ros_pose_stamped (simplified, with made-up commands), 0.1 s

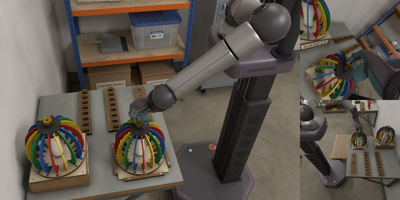R 482 199 208, 0 0 -100, 46 -89 0, 19, tips 10 31 123, 25 64 124, 6 66 125, -10 43 56, -22 41 51. Base. Camera 593 923 991, -15 -72 -67, -98 19 1
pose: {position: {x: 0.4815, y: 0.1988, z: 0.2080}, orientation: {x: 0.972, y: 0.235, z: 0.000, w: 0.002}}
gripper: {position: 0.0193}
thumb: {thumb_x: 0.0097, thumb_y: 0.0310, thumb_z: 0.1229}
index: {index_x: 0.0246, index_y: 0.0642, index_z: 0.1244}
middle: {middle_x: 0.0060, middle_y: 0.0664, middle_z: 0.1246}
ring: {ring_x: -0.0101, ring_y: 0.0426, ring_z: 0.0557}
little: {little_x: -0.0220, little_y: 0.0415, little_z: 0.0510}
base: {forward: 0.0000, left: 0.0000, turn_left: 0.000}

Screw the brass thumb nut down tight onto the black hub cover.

pose: {position: {x: 0.4814, y: 0.1989, z: 0.2090}, orientation: {x: 0.990, y: 0.140, z: 0.000, w: 0.002}}
gripper: {position: 0.0042}
thumb: {thumb_x: 0.0207, thumb_y: 0.0590, thumb_z: 0.1108}
index: {index_x: 0.0212, index_y: 0.0512, index_z: 0.1195}
middle: {middle_x: 0.0057, middle_y: 0.0505, middle_z: 0.1182}
ring: {ring_x: -0.0104, ring_y: 0.0425, ring_z: 0.0555}
little: {little_x: -0.0215, little_y: 0.0416, little_z: 0.0512}
base: {forward: -0.0001, left: 0.0000, turn_left: 0.000}
